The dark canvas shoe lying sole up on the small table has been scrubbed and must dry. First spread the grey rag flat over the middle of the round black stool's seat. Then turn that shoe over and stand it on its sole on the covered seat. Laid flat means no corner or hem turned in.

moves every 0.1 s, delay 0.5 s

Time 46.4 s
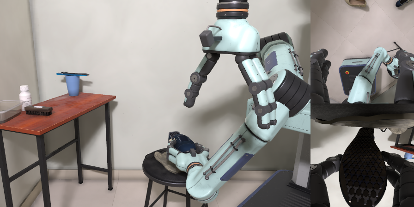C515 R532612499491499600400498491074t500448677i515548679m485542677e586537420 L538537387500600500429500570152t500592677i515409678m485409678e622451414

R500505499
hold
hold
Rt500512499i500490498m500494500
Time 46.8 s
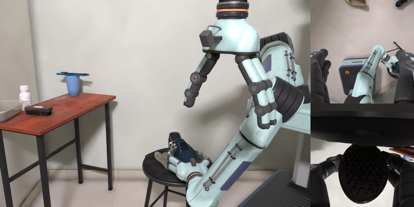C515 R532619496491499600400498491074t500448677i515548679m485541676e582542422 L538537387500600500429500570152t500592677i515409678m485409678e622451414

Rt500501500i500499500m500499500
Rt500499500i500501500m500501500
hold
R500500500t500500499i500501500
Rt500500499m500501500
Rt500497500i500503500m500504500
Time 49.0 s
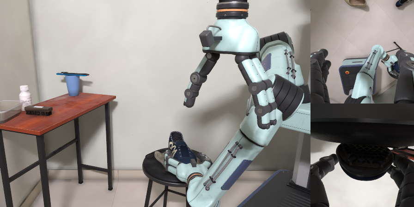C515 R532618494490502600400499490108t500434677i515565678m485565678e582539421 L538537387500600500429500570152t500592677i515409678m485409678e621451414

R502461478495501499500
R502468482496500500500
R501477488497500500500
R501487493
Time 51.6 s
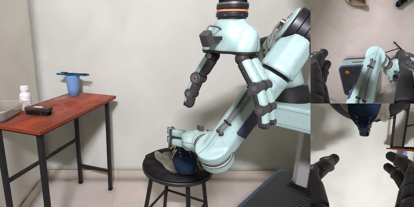C515 R534587476491520597400499491108t500434677i515565678m485565678e590500418 L538537387500600500429500570152t500592677i515409678m485409678e621451414

done
